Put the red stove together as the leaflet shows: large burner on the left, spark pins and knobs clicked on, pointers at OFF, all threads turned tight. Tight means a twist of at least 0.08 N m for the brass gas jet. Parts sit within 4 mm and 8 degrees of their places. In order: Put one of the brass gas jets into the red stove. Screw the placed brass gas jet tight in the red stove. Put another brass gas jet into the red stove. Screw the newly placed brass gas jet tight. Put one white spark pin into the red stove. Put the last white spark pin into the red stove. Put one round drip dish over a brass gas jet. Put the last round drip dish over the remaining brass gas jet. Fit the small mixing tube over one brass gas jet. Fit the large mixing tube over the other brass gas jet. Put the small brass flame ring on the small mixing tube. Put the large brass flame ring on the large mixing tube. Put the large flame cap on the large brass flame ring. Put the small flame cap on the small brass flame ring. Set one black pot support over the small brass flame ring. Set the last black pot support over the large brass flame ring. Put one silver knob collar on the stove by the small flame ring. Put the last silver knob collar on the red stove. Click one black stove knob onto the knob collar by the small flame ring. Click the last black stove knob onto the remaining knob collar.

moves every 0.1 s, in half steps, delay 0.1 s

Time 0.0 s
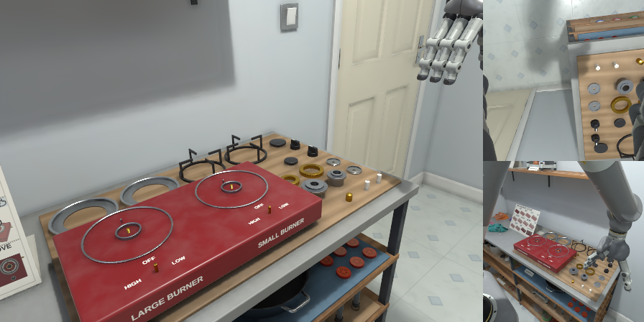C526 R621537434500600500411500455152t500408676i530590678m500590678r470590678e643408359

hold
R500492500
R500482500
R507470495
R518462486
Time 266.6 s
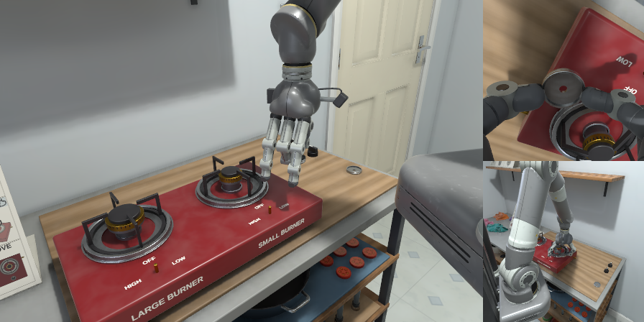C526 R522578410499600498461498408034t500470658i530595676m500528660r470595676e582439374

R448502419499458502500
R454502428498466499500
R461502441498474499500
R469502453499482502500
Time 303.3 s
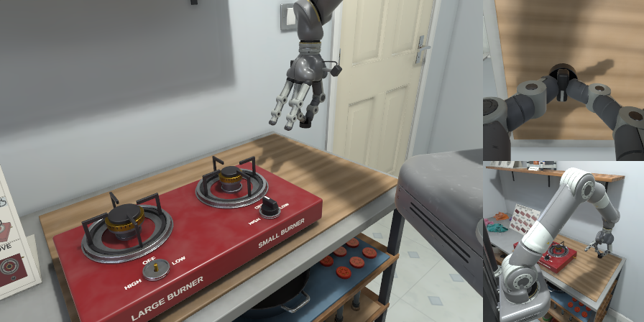C526 R540572474496600497421495439006t500483675i530602674m500512676r470602673e587452402

R447480416r500496502
R444486415r500493503
R442492414
R444498415
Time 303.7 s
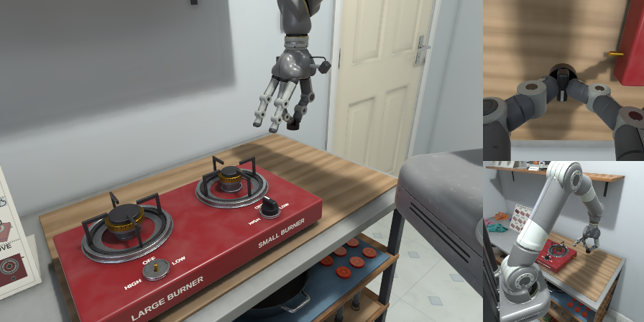C526 R527568456496600497421495439006t500483675i530600675m500512676r470598675e583446392

R444500415499500502500
R444498415
R444498413
R444500413
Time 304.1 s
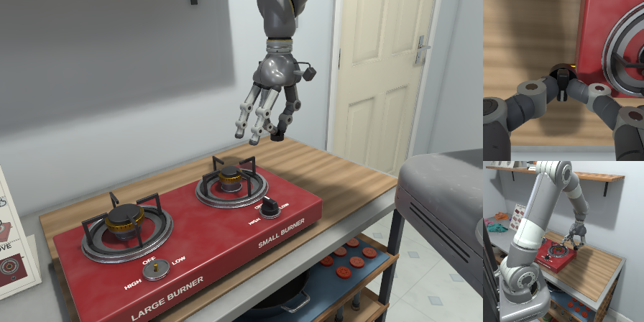C526 R515568436496600497421495439006t500483675i530600675m500512676r470595676e580443385

R444500415
R444500415
R442500414
R444500415500502500500
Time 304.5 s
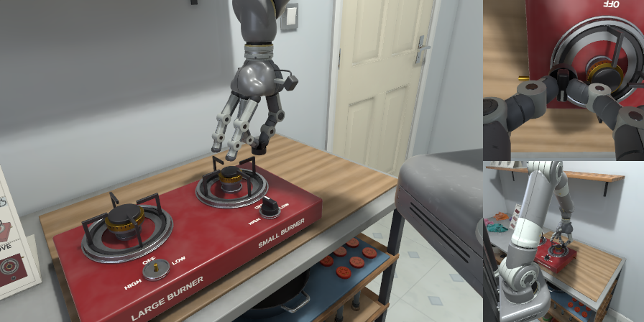C526 R502568417496600497421495439006t500483675i530600675m500512676r470595676e575442379

R444500413
R444500413
R444500415
R444500415
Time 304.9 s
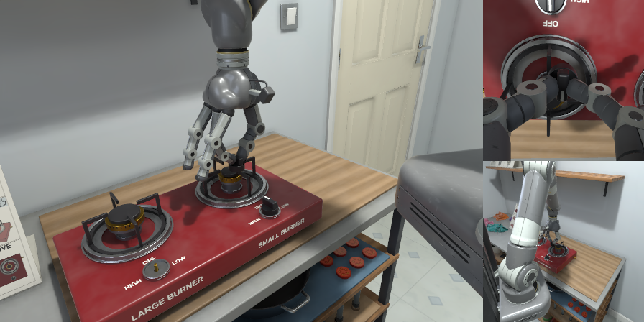C526 R489568398496600498420495440006t500483675i530600675m500512676r470595676e569443375

R444498415
R444500413
R444502413
R444502415
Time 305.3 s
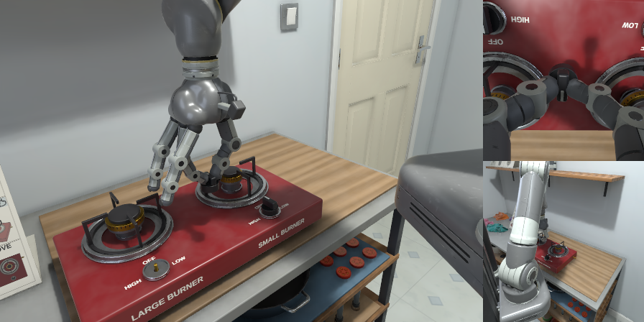C526 R477568378496600498420495440006t500483675i530600675m500512676r470595676e561446371

R445504418e456516476
R448506421
R455508430
R462508444
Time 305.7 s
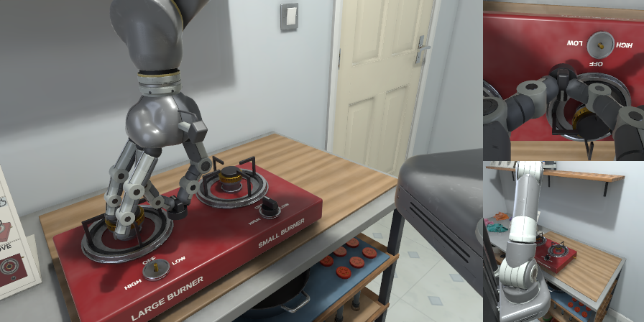C526 R465569360496600497420496440006t500483675i530600675m500512676r470595676e551450367

R472510457
R481512467
R488510482
R494508493
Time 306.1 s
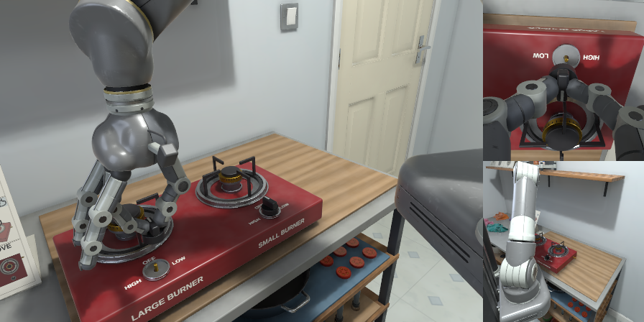C526 R459572351496600497420495440006t500483675i530600675m500512676r470595676e546453364

R498504499
hold
hold
R502506501
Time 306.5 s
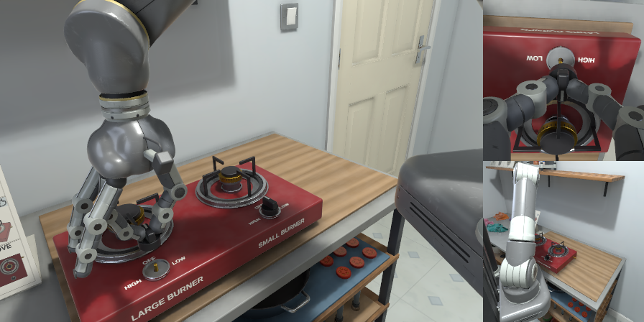C526 R458573351496600497420495440006t500483675i530600675m500512676r470595676e545453365

R502514501498498499500
R500520500498496499500
R500524500498494499500
R502526501
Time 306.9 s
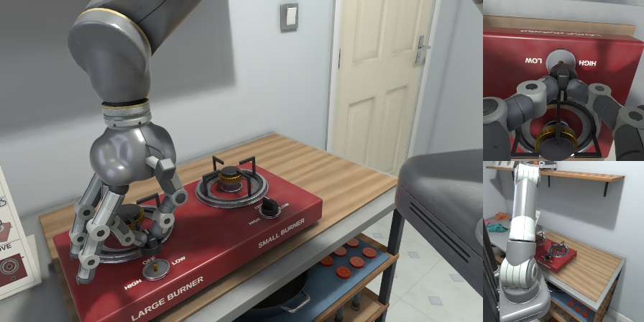C526 R458577351497600496422495438006t500483675i530600675m500512676r470595676e544455366

R500526500
R500524500
R501522498
R502520501
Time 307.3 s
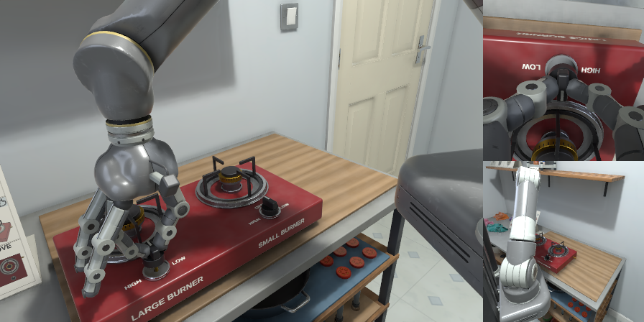C526 R458583351497600496422495437006t500483675i530600675m500512676r470595676e541457367

R502516501
R500512500
R500508500
hold
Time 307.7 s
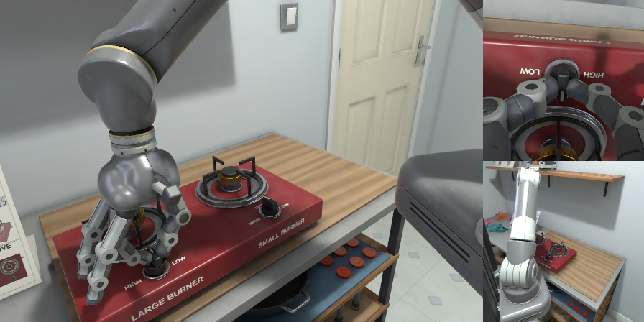C526 R458586351497600496422495438006t500483675i530600675m500512676r470595676e540458367

R500500500
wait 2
R500504500t500523488i500499500m500469483r500499501
R500510500m500468483
R500512500i500498500
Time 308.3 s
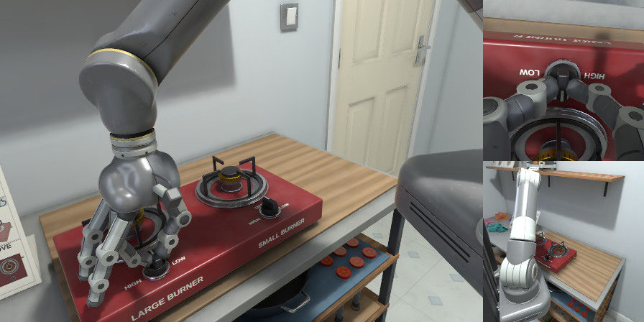C526 R458586351497600496422495438006t500484675i530598675m500512676r470595676e539459367

R501516498i500497501
R499520497i500496501
R501524498
Rt500523489m500467482
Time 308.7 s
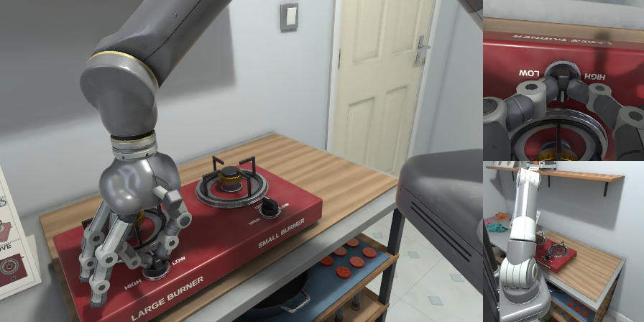C526 R458587351496600496422495438006t500483674i530594676m500512676r470595677e539459367

R501520498
R500514500
R500506500
R500500500
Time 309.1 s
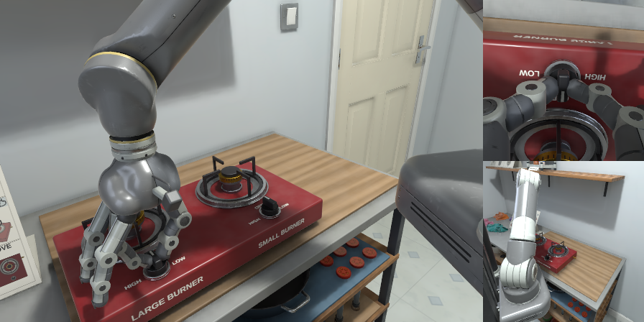C526 R458587351497600497422495437006t500483674i530594676m500512676r470595677e539459367

R501494498
hold
R502494501
hold
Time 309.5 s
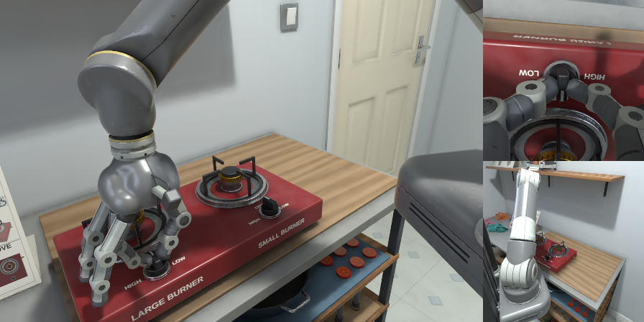C526 R458587351497600496422495437006t500483675i530594676m500512676r470595677e539459367

hold
Rt500512495m500482492
R500492500t500500499m500499500
R500490500t500498500m500501500
R502488501t500497500m500502500
R502478501t500497500m500503499
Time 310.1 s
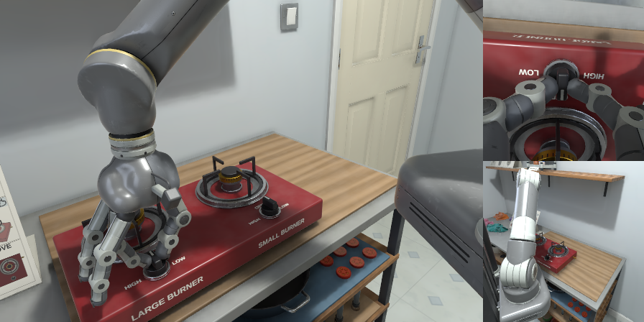C526 R458585351497600496422495437010t500481675i530594676m500514677r470595677e540458367

R502468501t500497500i500502499m500504500r500502499
R502450501t500497500i500513494m500505500r500514493
R503434499t500495500i500520489m500507501r500517491
R505420498t500487501m500514501r500521487
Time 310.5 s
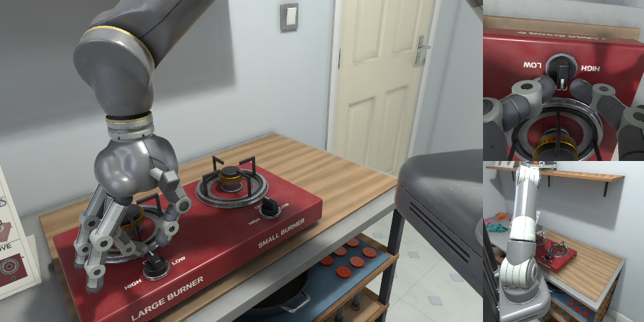C526 R458576351496600496422494438017t500478675i530600673m500518677r470602673e545454366

R509414499t500480501i500516489m500521501r500517487
R513420501t500474501i500512491m500527501r500511491
R518432499t500471500i500509493m500529500r500508493
R522448498t500470500i500506495m500529500r500505496
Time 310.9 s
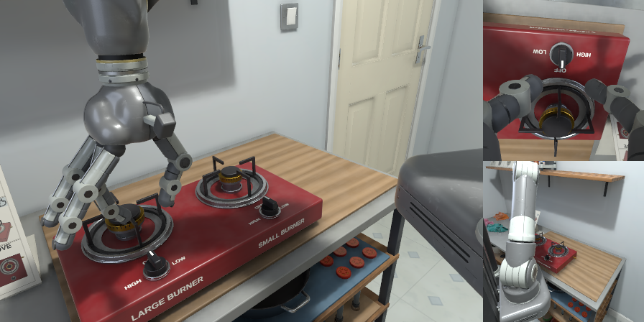C526 R461558351496600496422494438060t500458676i530620661m500541678r470620660e554447364

R527462498t500469500m500529500
R530476499t500469500m500528500
R530486499t500473500m500527499
R520494499t500481500i500501499
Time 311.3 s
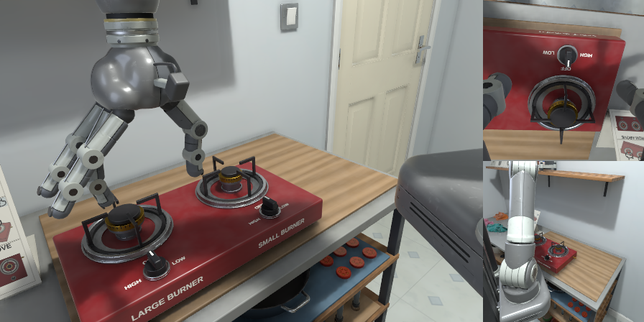C526 R467551351496600496422494437130t500423677i530624657m500577679r470625657e561443362

Rt500491500
Rt500494499m500502500
Rt500497499
hold
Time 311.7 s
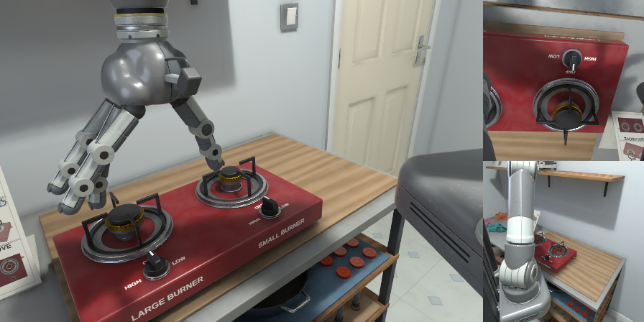C526 R468550350496600496422495437152t500409677i530625657m500591677r470624657e562443362

hold
hold
hold
hold
